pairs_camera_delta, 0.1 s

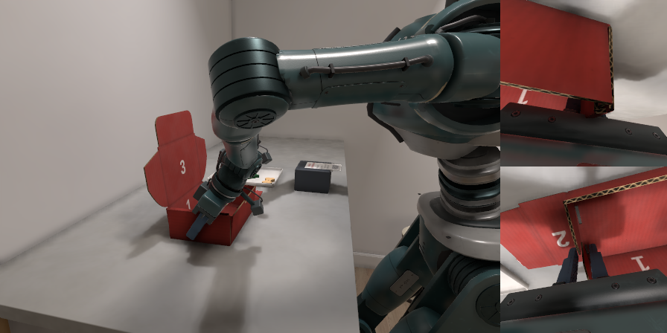R -65 70 929, -26 92 30, -23 25 -94, 20. L -126 146 741, -54 76 36, -25 26 -93, 9. Base. Camera 362, 0 -96 -27

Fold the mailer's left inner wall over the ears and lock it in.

R: position x=+11 y=-40 z=-13 rotation rx=+0.0 ry=+0.0 rz=-0.5 grip=+30 | L: position x=-2 y=+24 z=+3 rotation rx=+0.2 ry=-0.3 rz=+1.2 grip=-2 | base forward=+0 left=+0 turn_left=+0.0
